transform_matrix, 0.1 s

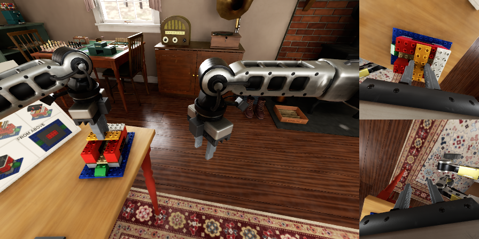R 370 -165 89, 0 0 -100, -97 -25 0, 38. L 511 111 97, 0 0 -100, 97 -23 0, 25. Base. Camera 123 -24 409, 76 -22 -62, -28 -96 0
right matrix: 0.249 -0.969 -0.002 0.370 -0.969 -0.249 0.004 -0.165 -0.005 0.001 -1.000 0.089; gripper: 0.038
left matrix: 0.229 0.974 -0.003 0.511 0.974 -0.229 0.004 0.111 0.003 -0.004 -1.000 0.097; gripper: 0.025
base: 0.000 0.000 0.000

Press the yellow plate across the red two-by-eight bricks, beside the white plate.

left matrix: 0.228 0.974 -0.004 0.511 0.974 -0.228 0.004 0.111 0.003 -0.005 -1.000 0.094; gripper: 0.015
